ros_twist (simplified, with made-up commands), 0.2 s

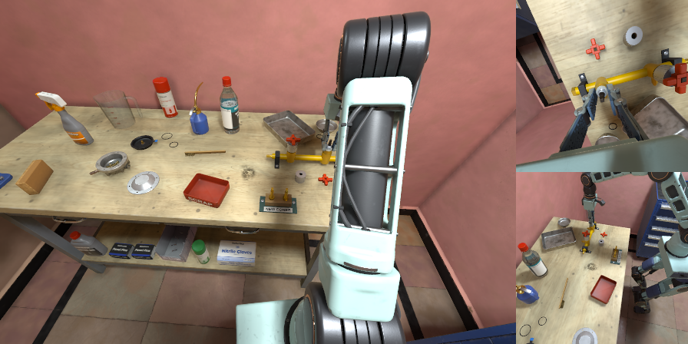R 571 -191 99, 0 0 -100, 17 99 0, 25. Camera -1 128 591, 68 -6 -73, -9 -100 0

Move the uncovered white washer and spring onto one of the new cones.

twist: {linear: {x: 0.000, y: 0.000, z: 0.078}, angular: {x: 0.00, y: 0.00, z: 0.00}}
gripper: {position: 0.022}
